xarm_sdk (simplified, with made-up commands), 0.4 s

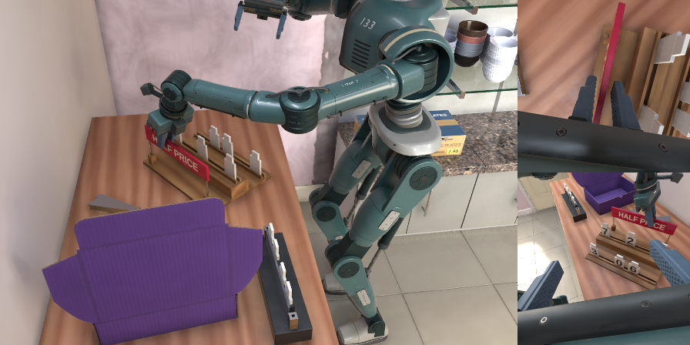R 377 -118 327, 32 85 -43, 95 -29 14, 110. L 657 106 126, 23 -29 -93, -81 -59 -2, 20. Base. Camera 578 1291 925, -11 -78 -61, -99 14 0
right.set_servo_cartesian([377.0, -118.5, 327.1, 161.6, -63.3, 89.6])
right.set_gripper_position(850)
left.set_servo_cartesian([657.4, 106.1, 126.4, -179.1, -21.8, -54.5])
left.set_gripper_position(155)
base.move(0.0, 0.0, 0.0)

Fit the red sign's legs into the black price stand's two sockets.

right.set_servo_cartesian([377.0, -118.4, 327.1, 161.6, -63.3, 89.6])
left.set_servo_cartesian([657.6, 106.3, 124.9, -179.0, -21.8, -54.5])
left.set_gripper_position(1)
base.move(-0.1, 0.0, 0.0)
